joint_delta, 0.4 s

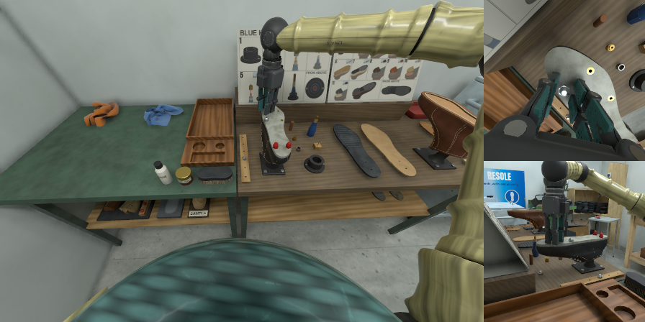R joints 120 26 71 96 116 83 108, 733 -7 158, 0 0 -100, -69 -72 0, 27. Torso joints 455. Camera 128 10 502, 66 9 -75, 13 -99 0

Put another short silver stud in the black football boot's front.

R503500502498503504494498
